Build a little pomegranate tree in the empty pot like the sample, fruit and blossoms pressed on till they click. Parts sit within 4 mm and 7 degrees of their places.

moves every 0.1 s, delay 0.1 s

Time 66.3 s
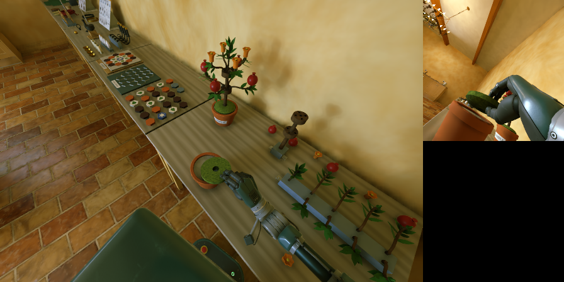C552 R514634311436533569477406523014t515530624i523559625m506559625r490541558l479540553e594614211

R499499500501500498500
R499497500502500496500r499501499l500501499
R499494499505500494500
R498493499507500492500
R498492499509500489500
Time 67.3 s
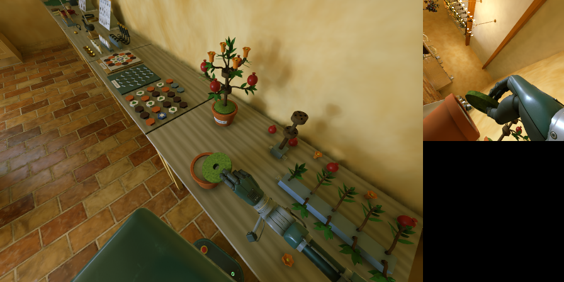C552 R514629311446533578449414501014t515530624i524559625m506559625r489542556l478542551e597611212

R498494498513499484500
R498494499513499484500
R498495499513499485500
R498496499512499485500
R498496499512499484500
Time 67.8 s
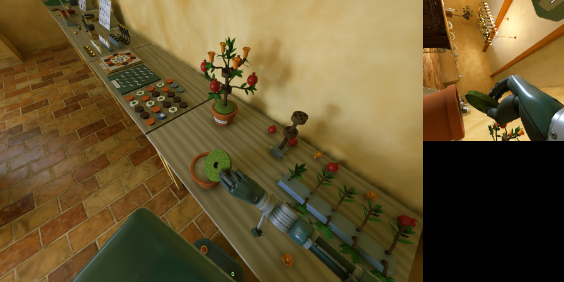C552 R514626311453529583429431484014t515530624i524559625m506559625r489542556l478542551e601607213

R498496499513499484500
R498497499513499484500
R498498499513499484500
R498498499513498484500
R498499499512498484500
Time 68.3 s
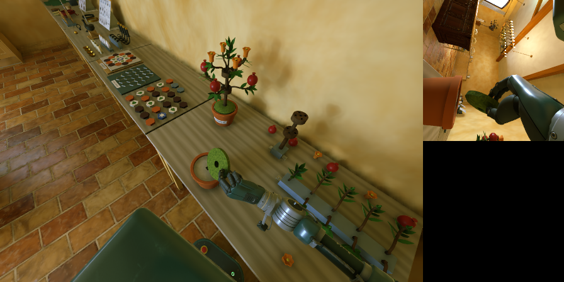C552 R514624311459522588414458470014t515530624i524559625m506559625r489542556l478542551e604603215

R499499499512498484500
R499500499513498484500
R499501499513498484500
R498501499512498485500
R499501500512498484500
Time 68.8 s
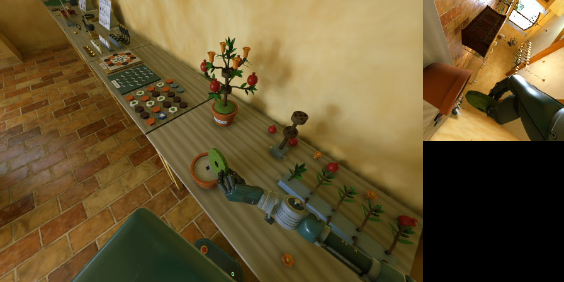C552 R514623311461513591408491462014t515530624i524559625m506559625r489542556l478542551e607597218

R499502500513498484500
R499502499513498484500
R498503499512498484500
R499503500512497484500
R499504500513497484500
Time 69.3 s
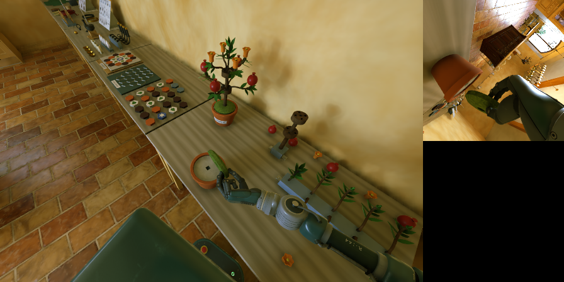C552 R514624311460503592412528461014t515530624i524559625m506559625r489542556l478542551e610591222

R499505499513497484500
R499505499512497484500
R499505500512497484500
R499506500512497485500
R499506500512497485500
